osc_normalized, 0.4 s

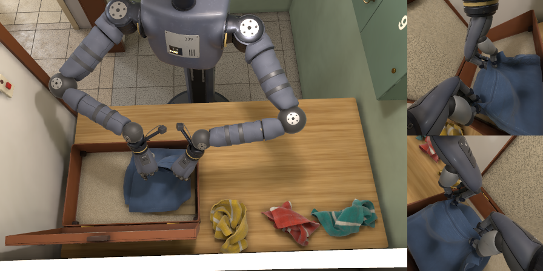R 510 -61 167, -12 -7 -99, 84 52 -14, 0, tips 18 42 123, 22 55 127, 3 50 127, -13 47 122, -28 87 110. L 506 56 169, 0 0 -100, -81 59 1, 0, tips 13 -37 122, 21 -48 125, 4 -44 124, -12 -46 122, -28 -49 109. Base. Camera 795 226 1402, -34 -9 -94, -19 98 -2

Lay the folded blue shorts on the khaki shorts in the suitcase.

[0.147, 0.030, -0.147, -0.017, 0.021, -0.033, 1.00, 0.000, 0.000, 0.000, 0.000, 0.000, 0.000, 0.000, 0.000, 0.000, 0.000, 0.000, 0.000, 0.000, 0.000, 0.000, 0.152, 0.028, -0.147, 0.000, 0.004, -0.022, 1.00, 0.000, 0.000, 0.000, 0.000, 0.000, 0.000, 0.000, 0.000, 0.000, 0.000, 0.000, 0.000, 0.000, 0.000, 0.000, 0.000, 0.000, 0.000]
